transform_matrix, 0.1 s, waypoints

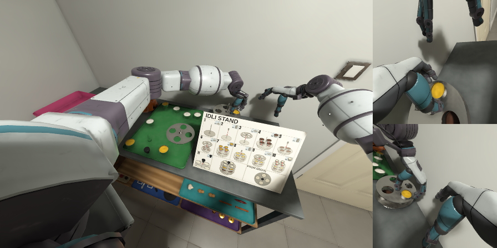R 960 104 193, 11 18 -98, 52 83 21, 119, tips 21 -14 152, 30 130 154, 6 130 154. L 906 266 109, -4 6 -100, -98 21 5, 67, tips 21 -14 153, 34 -102 155, 9 -101 154. Base. Head 42 43. Camera 161 56 629, 54 49 -69, 67 -74 0
right matrix: -0.849 0.517 0.114 0.960 0.529 0.829 0.180 0.104 -0.001 0.213 -0.977 0.193; gripper: 0.119; thumb: 0.021 -0.014 0.152; index: 0.030 0.130 0.154; middle: 0.006 0.130 0.154
left matrix: -0.212 -0.977 -0.035 0.906 -0.976 0.210 0.056 0.266 -0.047 0.046 -0.998 0.109; gripper: 0.067; thumb: 0.021 -0.014 0.153; index: 0.034 -0.102 0.155; middle: 0.009 -0.101 0.154
base: 0.000 0.000 0.000
head: 0.735 0.758

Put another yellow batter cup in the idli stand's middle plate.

right matrix: -0.848 0.515 0.120 0.960 0.529 0.829 0.181 0.103 -0.006 0.217 -0.976 0.194; middle: 0.006 0.130 0.155
left matrix: -0.212 -0.977 -0.031 0.900 -0.976 0.211 0.046 0.270 -0.039 0.040 -0.998 0.157
head: 0.735 0.757
